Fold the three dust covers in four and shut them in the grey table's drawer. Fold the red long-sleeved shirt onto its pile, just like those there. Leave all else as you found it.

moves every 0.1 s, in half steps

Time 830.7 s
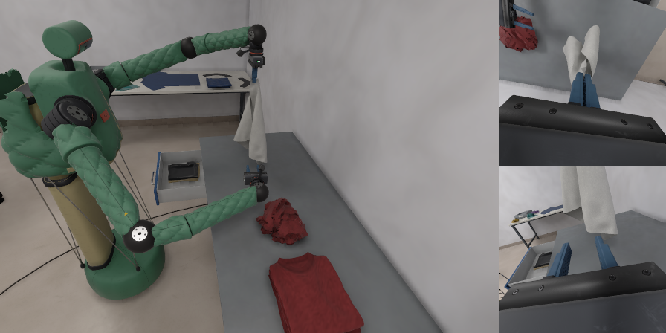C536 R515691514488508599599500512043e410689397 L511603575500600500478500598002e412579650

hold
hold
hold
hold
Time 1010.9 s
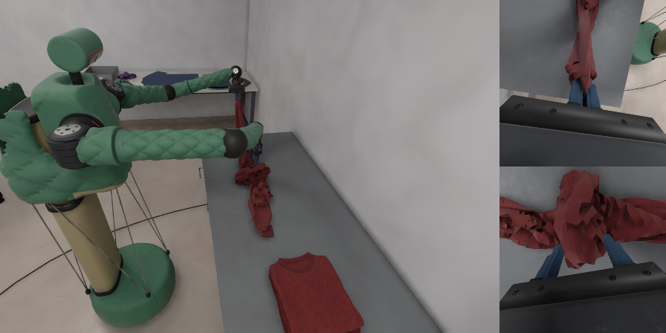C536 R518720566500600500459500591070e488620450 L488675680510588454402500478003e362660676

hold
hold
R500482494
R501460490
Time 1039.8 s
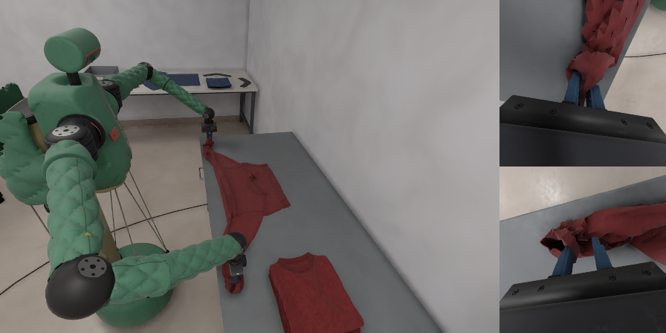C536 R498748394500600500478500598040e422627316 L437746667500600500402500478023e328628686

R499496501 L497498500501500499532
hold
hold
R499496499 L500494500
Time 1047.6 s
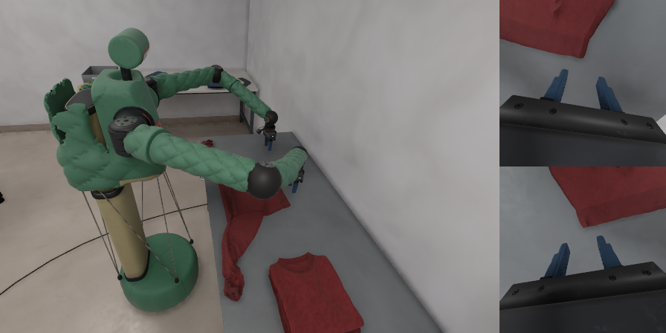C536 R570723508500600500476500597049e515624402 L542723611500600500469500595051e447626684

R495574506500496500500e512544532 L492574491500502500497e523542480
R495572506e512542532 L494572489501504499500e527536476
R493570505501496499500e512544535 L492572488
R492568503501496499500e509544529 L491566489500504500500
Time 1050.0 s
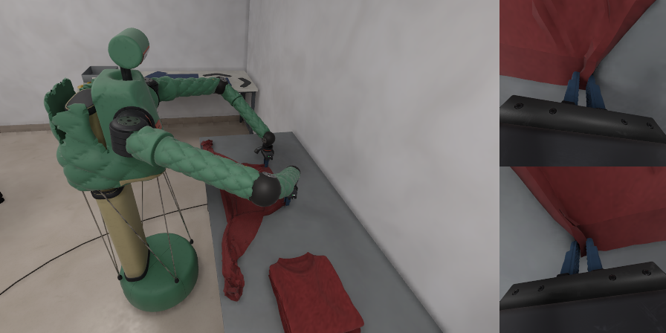C536 R568754513500600501472499596014e518640412 L541754604500600500472500596013e454641676

R495500509e509508526 L501500490
R493500507500500500495 L500500492500500500495
R495502506 L500500492
R495500503
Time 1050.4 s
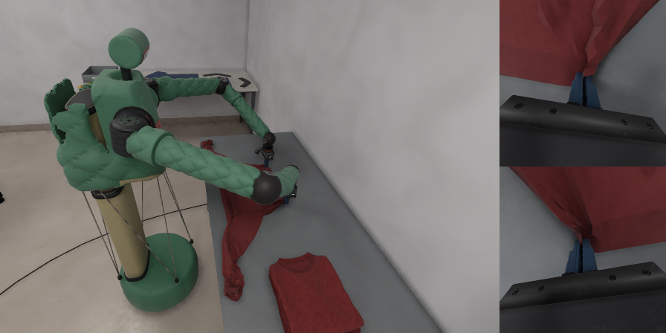C536 R567754515500600501472499596003e518640413 L542754602500600500472501596003e455641676

R496500502 L498500496
hold
hold
L499498499
R496494499 L496492499
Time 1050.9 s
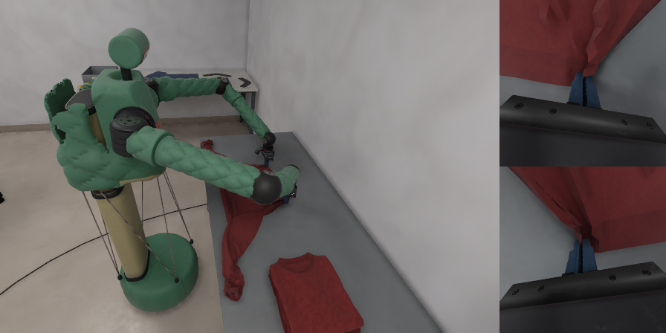C536 R567754515500600501472499596003e518640413 L542754602500600500472501596003e455641675

R496486499 L496484499
R496472499 L496472499
R494462497 L494462497
R493458499 L493458499
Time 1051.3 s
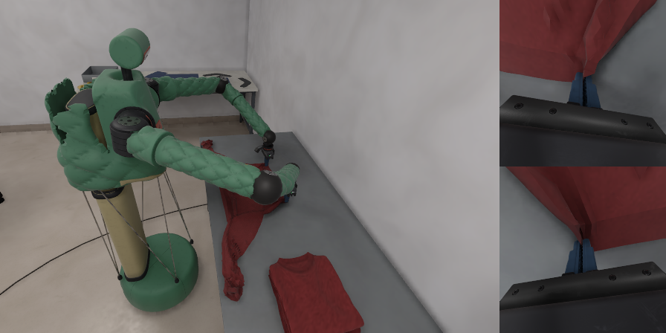C536 R567751515500600501472499596003e518638411 L542751602500600500472501596003e454639677

R493462499 L493462499e507488495
R496468499 L494468497e508490494
R497476497 L497476497e509496492
L499488499501500501500e512504489
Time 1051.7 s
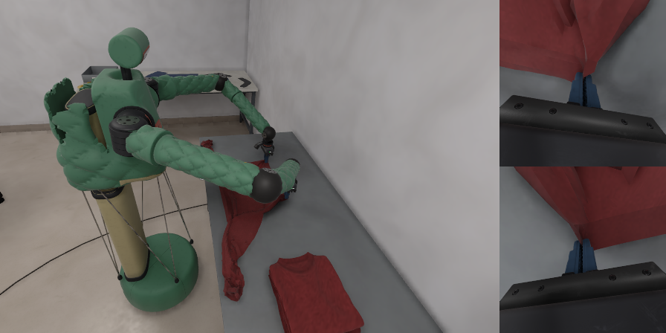C536 R566744515500600501472499596003e518635410 L540744602500600499472501596003e453636678

R499494499
hold
hold
L496496499
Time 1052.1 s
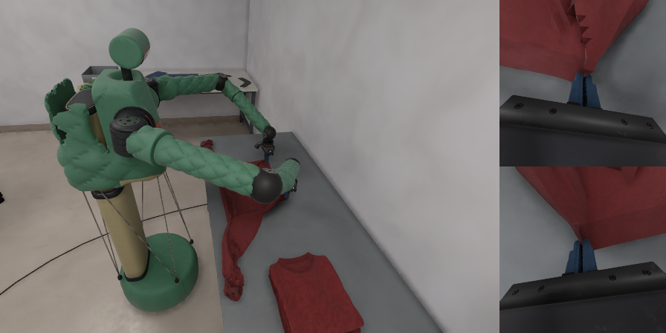C536 R566744515500600501472499596003e518635410 L541744602500600500472500596003e453635678

hold
R497496500
R497494500
R497496500
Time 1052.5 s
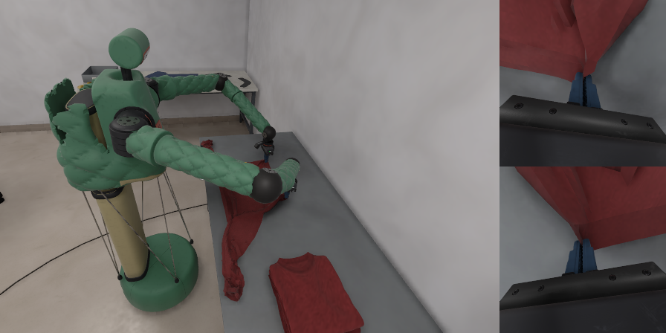C536 R565743515500600501472499596003e518634410 L541743602500600500472500596003e453635678

hold
hold
R490480496e503496508 L491480498
R480462495e503480503 L484462497
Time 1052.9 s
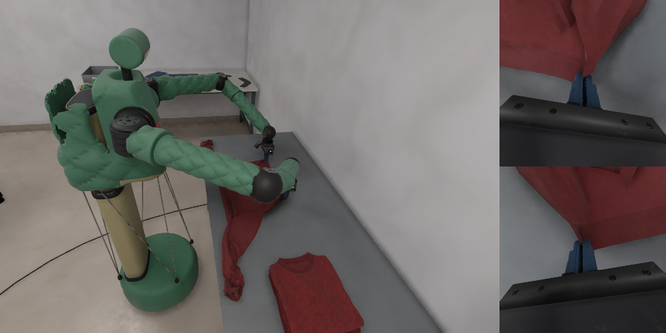C536 R564741515500600501472499596003e517634409 L540742602500600500472500596003e453635678

R470436492499502499500e498474490 L476436494500502500500
R461424489e493474481 L467424495500502500500
R460414488500502500500e493464481 L464412492500502500500
R460420488 L463416491500502500500
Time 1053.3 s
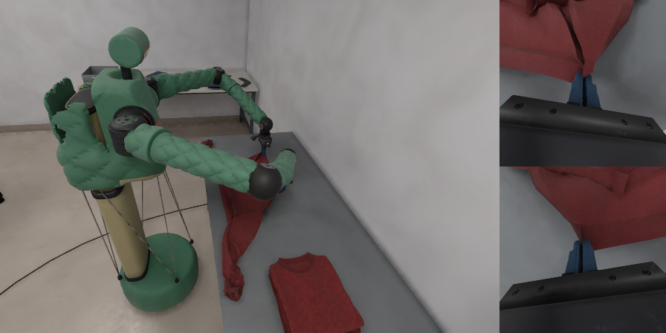C536 R557727513501600501473500596003e515625403 L534727600501600500474500596003e448627683

R458418490499502501500 L465416491
R461414489499504501500e495486493 L467412492500502500500e486464509
R460416488e491466484 L466416493e486462509
R460416488e489458479 L465414491500504503500e486464509
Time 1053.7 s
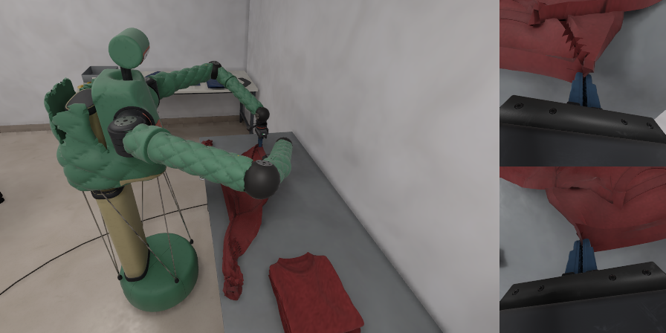C536 R549710511501600500475500597003e512618396 L527710599501600500475500597003e443619687

R458414490501502501500e489460479 L463414491e485468508
R458414490e489468482 L464412492e485466508
R458416487499502501500e488468484 L464414492500502500500e486468506
R458416490e488468484 L465414491e486466506
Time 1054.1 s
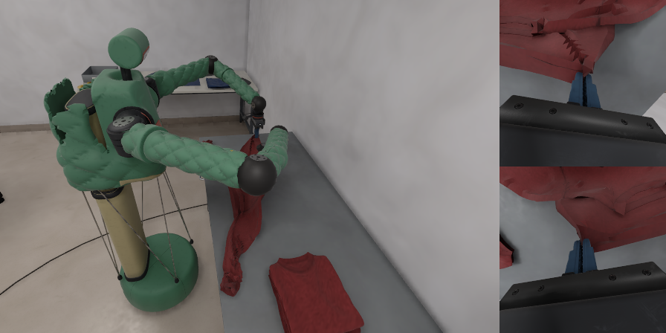C536 R541693509500600500476500597003e508609390 L520692597501600500477500597003e438612690

R458414490500502500500e488470487 L465414491500502500500
R458418490500502500500e488470489 L463418491
R458418490500502500500e487466488 L460416491500502500500
R457418488500502500500 L457416491
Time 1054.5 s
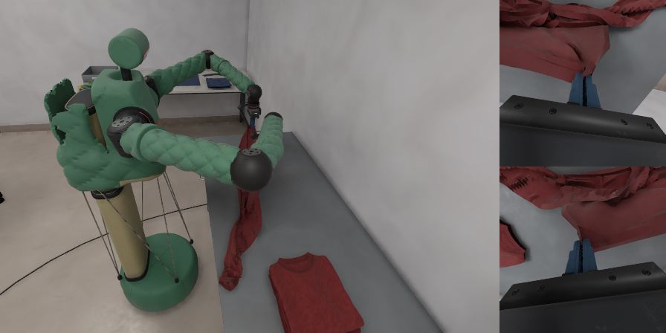C536 R533677507501600501478500597003e504601386 L512676596501600500478500597003e432604692

R456418490500502497500 L456418490501502499500
R454420488 L456420490
R454420488500500497500 L454422488501500499500
R454420488e484468488 L454422488500500497500e482468502
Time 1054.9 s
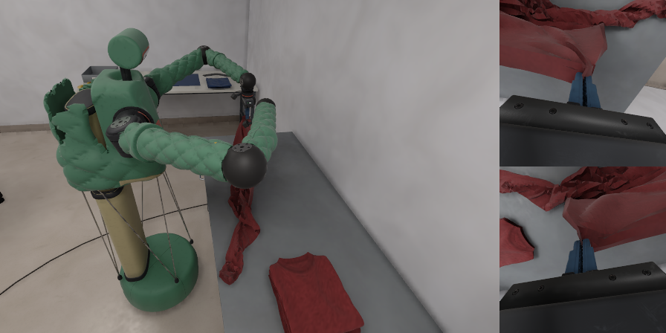C536 R525663505503600501478500598003e500595381 L505662594502600501478500598003e427598694

R453420490500500497500e484464491 L454422488501500496500
R453418490500500497500e484466488 L453420490
R451418489e484470488 L453418490501500499500
R454420488501500499500e482470490 L454420488501500499500
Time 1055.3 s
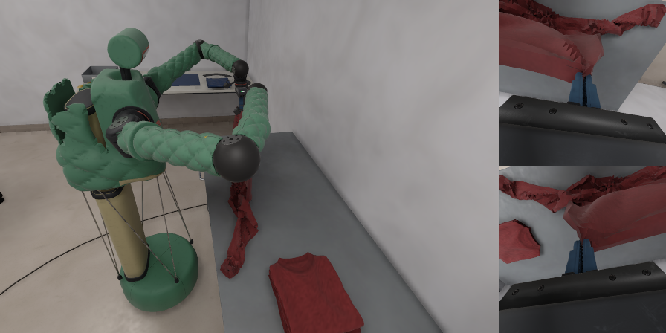C536 R514644502505600501478500598003e495587377 L494644592505600501478500598003e421590695

R454422488500500497500 L454422488500500497500
R454420488500500497500 L454422488500500497500
R453420490500500497500 L454420488
R453420490 L453420490501500499500
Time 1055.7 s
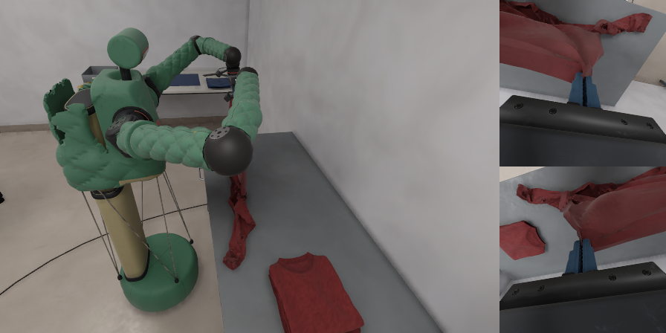C536 R505629500508600502478500598003e490581375 L485628589507600501478500598003e416584695

R454420488500500497500e480466495 L453420490501500499500e484466497
R454420488500500497500e478464494 L453420490501500496500e483466495
R451418489501500496500e480466495 L453420487e484466494
R451420489e481472497 L451422489501500496500e487470494
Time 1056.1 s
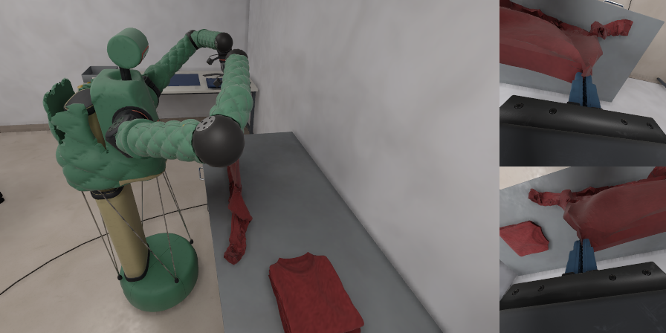C536 R496613498510599502478500598003e485573373 L476613587510599502478500597003e411577695

R451422489501500496500e480470498 L454422488501500496500e485470492
R453420490503500494500e480468498 L454420488503500494500e483468492
R453420490501500493500e480468498 L454422488503500494500e484468491
R454420488501500493500e480468501 L454422488503500494500e484468491
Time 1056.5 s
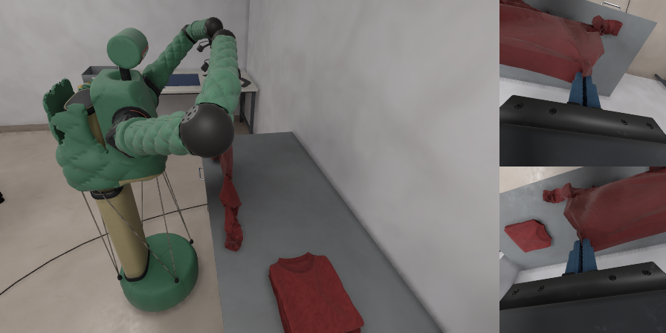C536 R487597496515599504478500598003e479566371 L467597585515599503478500597003e406570694

R453422490501500493500e479468500 L453422490501500493500e484470491
R454424488501500493500 L453424490501500493500e484470491
R460436491 L460436491
R470452492501500496500 L471454493503500497500
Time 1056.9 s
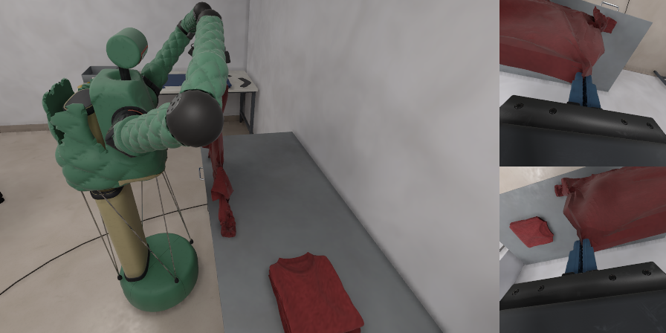C536 R478583494519598504478500597003e473559370 L458583583519598504478500597003e401563692

R484474497 L486474495
hold
hold
hold
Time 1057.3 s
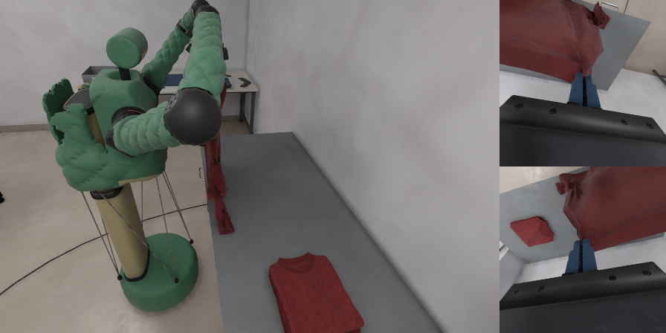C536 R478581494519598505478500597003e473558370 L458581583519598505478500597003e401562692

hold
hold
L493496499
R494496497 L492496500
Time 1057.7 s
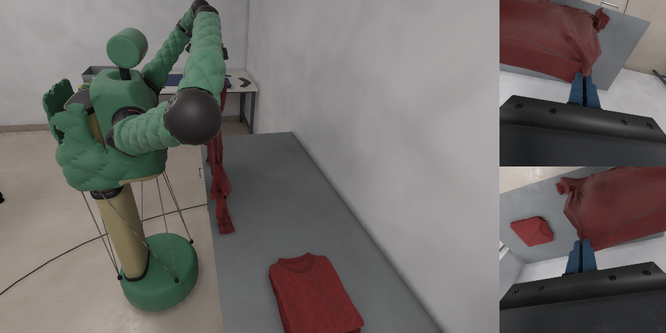C536 R477581494520598505478500597003e472558370 L457581583519598505478500597003e400562692

hold
L496496499
R497498500
hold
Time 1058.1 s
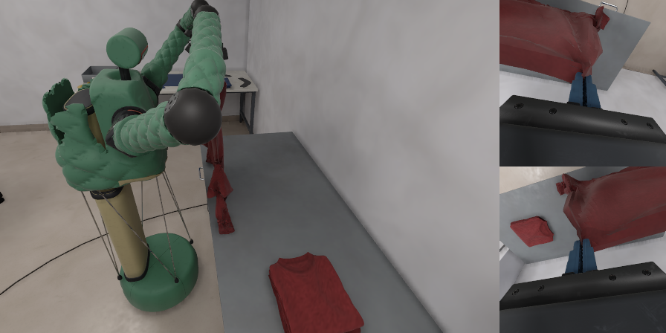C536 R477581494520598505478500597003e472558370 L457581583519598505478500597003e400562692

hold
hold
hold
hold
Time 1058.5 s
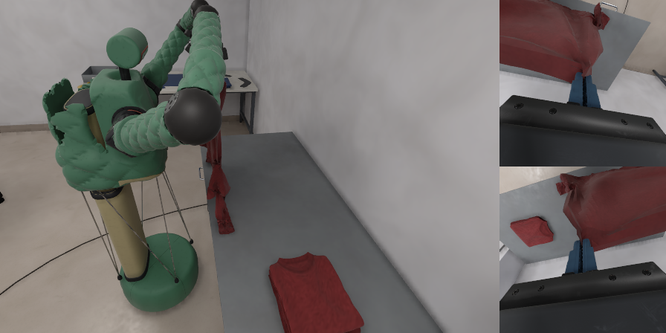C536 R477581494520598505478500597003e472558370 L457581583519598505478500597003e400562692

hold
hold
hold
hold
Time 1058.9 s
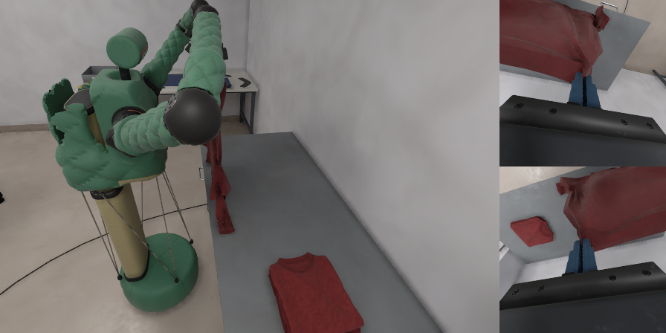C536 R477581494520598505478500597003e472558370 L457581583519598505478500597003e400562692

hold
hold
hold
hold
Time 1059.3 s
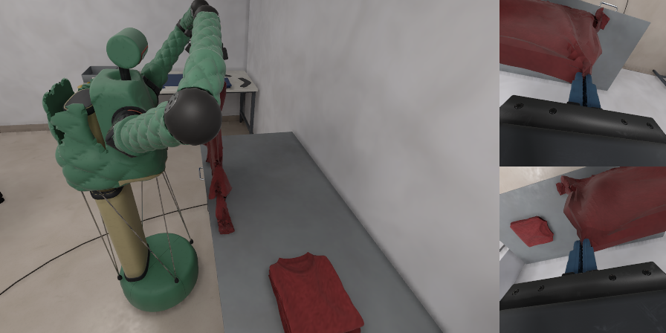C536 R477581494520598505478500597003e472558370 L457581583519598505478500597003e400562692

hold
hold
hold
hold
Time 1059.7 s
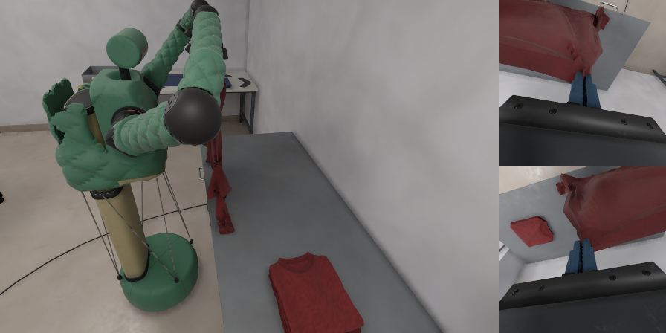C536 R477581494520598505478500597003e472558370 L457581583519598505478500597003e400562692

hold
hold
hold
hold
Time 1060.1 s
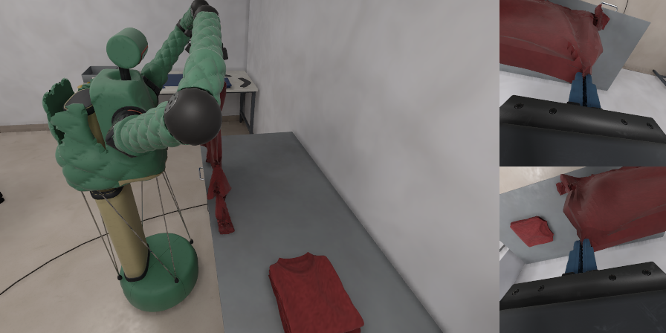C536 R477581494520598505478500597003e472558370 L457581583519598505478500597003e400562692

hold
hold
hold
hold
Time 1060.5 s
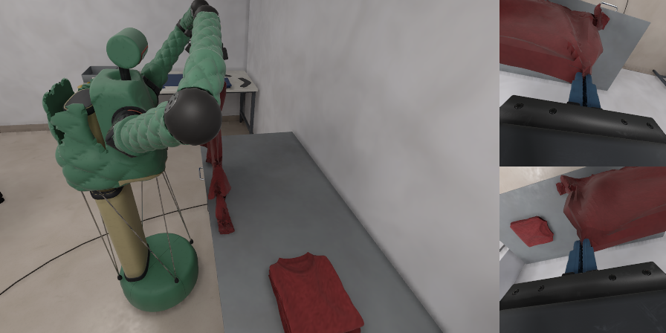C536 R477581494520598505478500597003e472558370 L457581583519598505478500597003e400562692

hold
hold
hold
hold
hold
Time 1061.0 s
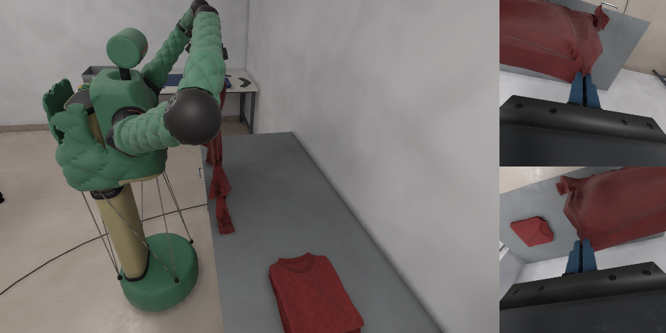C536 R477581494520598505478500597003e472558370 L457581583519598505478500597003e400562692

hold
hold
R487504496499500507500 L486504498497502506500
R474512493497500516500 L476512494495502514500
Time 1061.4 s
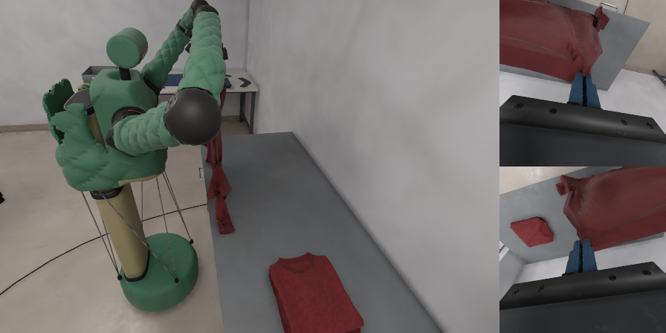C536 R476581494518598505478500597003e473558370 L456582583518598504478500598003e400562692

R461520489493500526500 L463520491494500524500
R453528490492500530500 L454528488493500532500
R454544491492500530500 L454542488493500532500e510518507
R463556491493500526500 L463556491494500527500
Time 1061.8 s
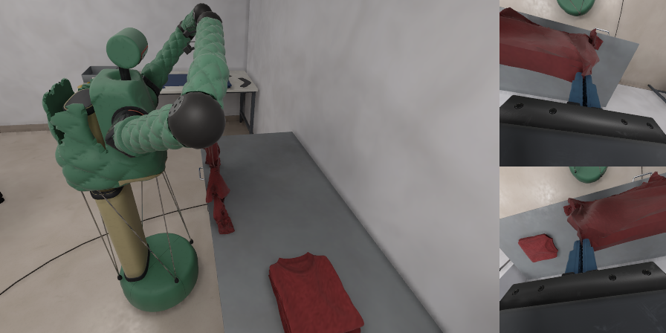C536 R468588492499600500478500597003e475561370 L448588581499600500478500598003e401565693

R494558497497500516500e520530499 L493558499497500516500
R527554506e520528502 L527554506499500504500
R555548514501500496500 L556548512501500496500
R570544517502502491500 L572544516502500491500
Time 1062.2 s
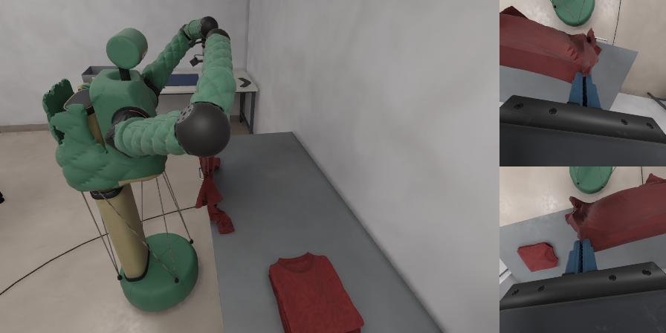C536 R472600493493600498478500597003e478566370 L453600582493600499478500598003e404570694

R576542517502500489500 L576542517502500489500e528524501
R575546516502500489500 L575544516502500489500e528524501
R570548514502500489500 L569546516504500490500e528524501
R565552515502500491500 L566552516502500491500e530530500
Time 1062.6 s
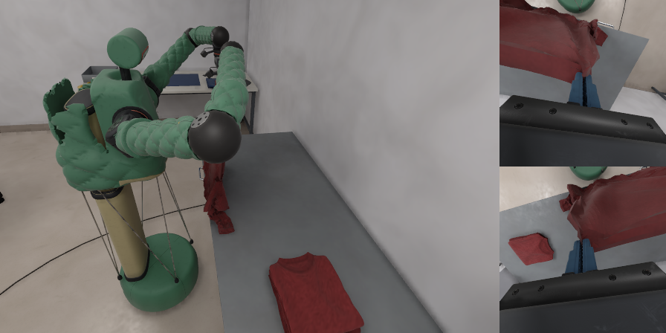C536 R486609496499600499478500598003e483571372 L466608585499600500478500598003e409575695

R563556513503500494500 L563556513501500493500e530530500
R560558514503500494500 L560558514501500493500
R560560514501500493500 L560560514501500493500
R560562514501500493500 L562562515501500493500
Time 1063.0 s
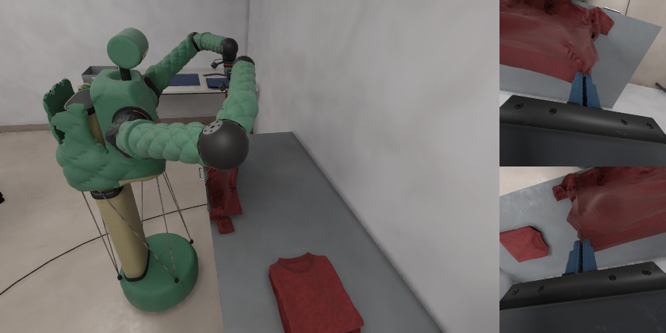C536 R501622500503600501478500598003e488577374 L481622589503600501478500597003e414581695

R560562514501500493500e526528516 L562562515
R560562514503500494500e525528517 L560562514503500494500
R560560514503500494500e527528518 L559560512503500494500
R560562514503500494500 L559560512501500493500
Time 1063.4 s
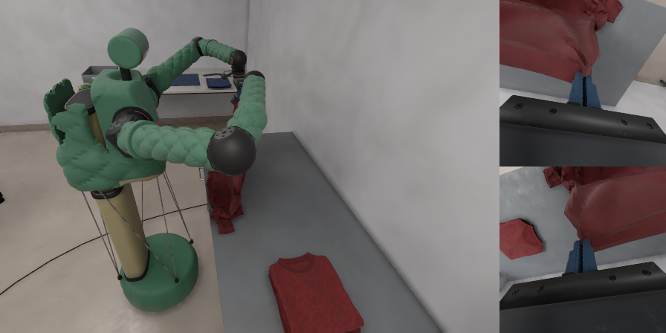C536 R514636503506600502478500598003e493583377 L494636592506600502478500597003e420587695

R560560514501500493500 L560560514501500493500
R560560514501500493500 L560562514501500493500e532526491
R560560514 L560562514503502494500
R559562512503500494500 L560560514503500494500
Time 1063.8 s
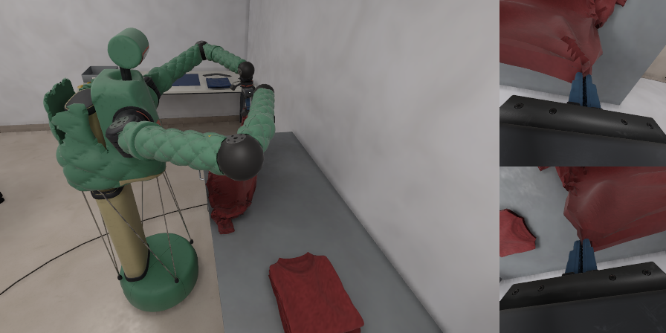C536 R527649506510599502478500598003e498589380 L507649595510599502478500598003e425592693

R559562512501500493500e527528527 L560560514501500493500
R559560512501500493500e527526530 L560560514501500493500
R559558515503500494500e527528530 L560558514
R559560515503500494500 L560560514503500494500
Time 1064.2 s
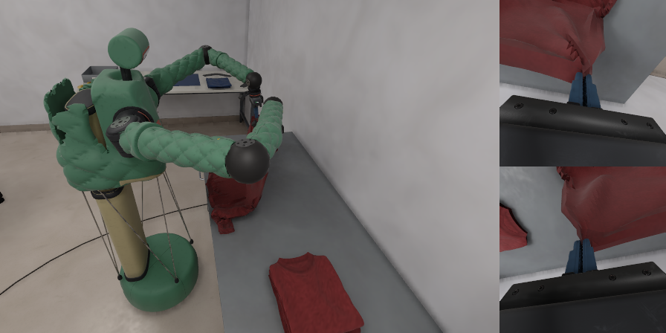C536 R540662508513599503478500597003e502594384 L520662598513599503478500598003e431598692

R560560514501500493500 L562560512501500493500
R560562514 L560562514501500493500e540534482
R560562514503500494500 L560562514501500493500e539528481
R562562515503502494500 L560560514
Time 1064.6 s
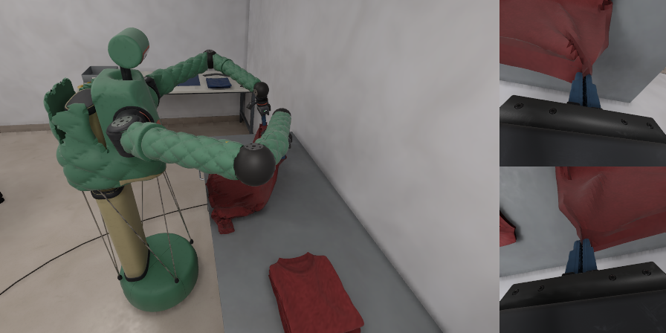C536 R553675511517599504478500597003e507600390 L533675600517598504478500598003e437603689

R560562514501502493500 L560562514503500494500
R560560514501500493500e528532541 L562560515501500493500
R560562514e528534544 L562560512501500493500
R560560514503500494500e526536542 L560558514501500493500
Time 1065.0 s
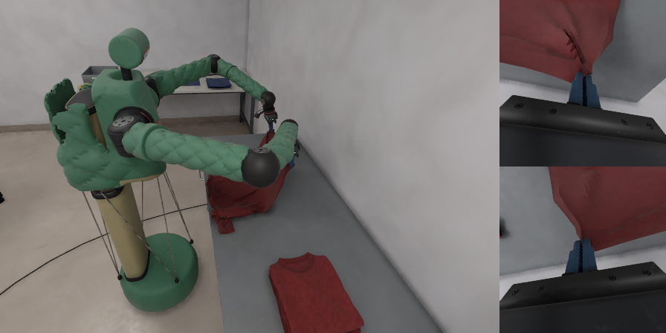C536 R566689514520598504478500598003e511607396 L546688603520598505478500597003e443609686

R560562514503500494500e527542545 L560562514
R560560514501500493500e527544548 L560560514503500494500
R560560514501500493500e525542550 L560562514503500494500
R559560515501500493500e524540551 L562560512501500493500
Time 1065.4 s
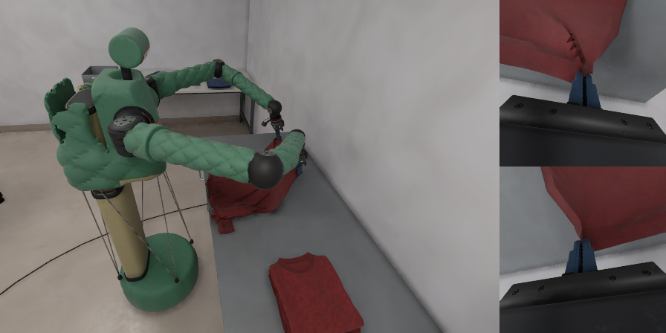C536 R579702517524597505478500598003e515614403 L559702606523597506478500598003e450616681

R559560512503500494500 L560560514501500493500
R560560514503500494500 L560558514501500493500
R560558514503500494500 L560558514e546540458
R559560515501500493500 L560558511501500496500
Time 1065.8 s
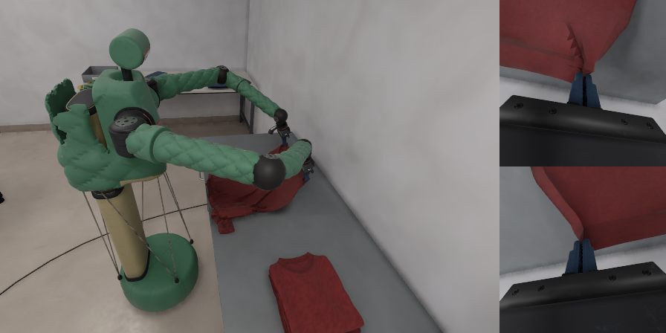C536 R592715520527596506478500597003e518621410 L572715609527596506478500598003e457624675

R560560514501500493500 L562558512501500493500
R556558512 L556558512501500493500
R536534508501502496500 L536534508
R513510504 L513510501
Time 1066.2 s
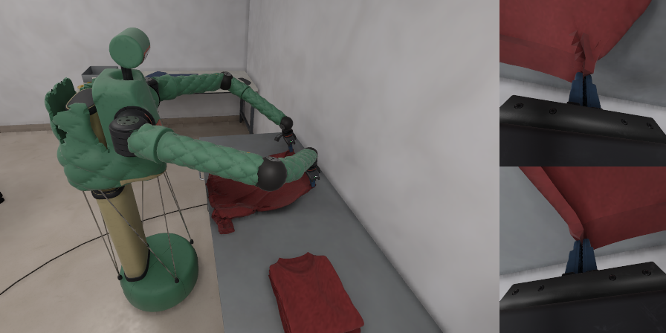C536 R603727523529595507478500598003e521629419 L583727612529595507478500598003e463631669

hold
L496492499
hold
hold
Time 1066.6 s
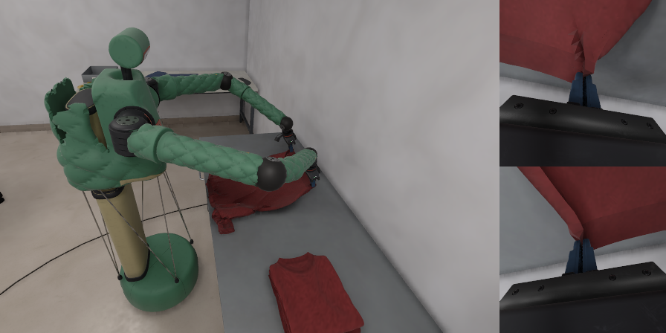C536 R603726522531595507478500598003e521629418 L583726612530595507478500597003e463631669

R501500501
R504500501 L503500500
L503498500
hold
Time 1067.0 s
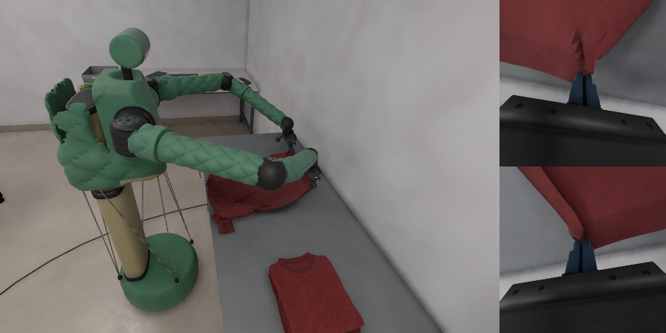C536 R604727523530595507478500598003e521629419 L584727612530595507478500598003e463631669

R499496499 L499496499501500499500
hold
hold
R513512504e508516534 L513512504
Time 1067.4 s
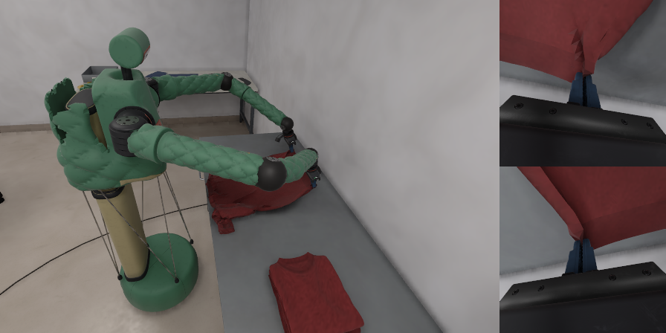C536 R604727523530595507478500598003e521629419 L584727612530595507478500597003e463631669

R537538509501500496500 L537536509500500497500e536534457
R556558512 L556558512501500496500e542548444
R559566512500500494500 L560562514503500494500e545556438
R557564514 L557566514e544562432
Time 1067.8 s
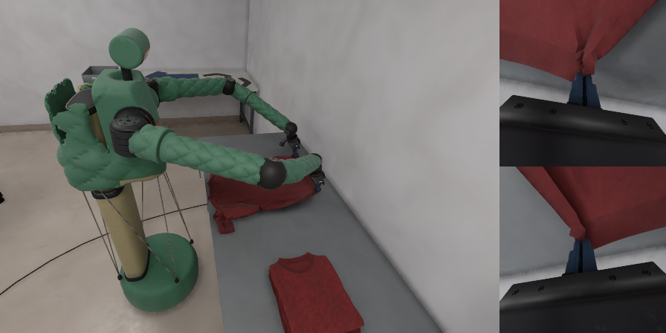C536 R614737525532595507478500598003e523636428 L594737614532594507478500597003e469637662

R553566513501500496500 L553566513501500496500e541566430
R543556509 L542554510e539562433
R532544507 L532544507
R519524503 L519524503
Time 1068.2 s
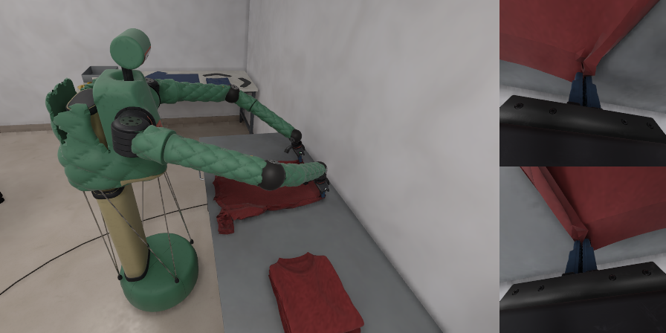C536 R624750527533594508478500598003e524645438 L604750616533594507478500597003e474646652

L506508503
R500498500
hold
hold
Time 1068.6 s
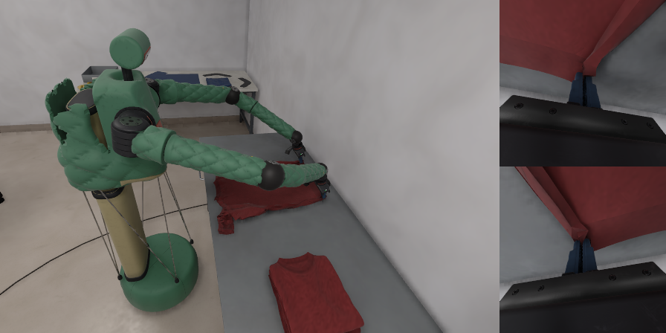C536 R625751527534594508478500598003e524646440 L605751616534594508478500597003e475648651

hold
hold
R497496500 L497496497
hold
